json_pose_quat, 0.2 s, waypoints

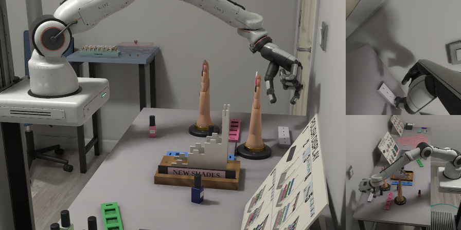R 793 253 125, -2 -49 -87, 100 -1 -1, 27, tips 22 33 177, 22 100 178, 9 62 105, -14 57 94, -30 55 84. Base. Camera 693 -1384 627, -17 93 -33, 98 17 -1
{"arm": {"position": [0.793, 0.253, 0.125], "rotation": [0.173, 0.687, 0.681, -0.184], "gripper": 0.027, "thumb": [0.022, 0.033, 0.177], "index": [0.022, 0.100, 0.178], "middle": [0.009, 0.062, 0.105], "ring": [-0.014, 0.057, 0.094], "little": [-0.030, 0.055, 0.084]}, "base": [0.000, 0.000, 0.000]}

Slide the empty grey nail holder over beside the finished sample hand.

{"arm": {"position": [0.798, 0.254, 0.066], "rotation": [0.183, 0.685, 0.682, -0.180], "index": [0.022, 0.100, 0.179], "little": [-0.030, 0.056, 0.085]}}
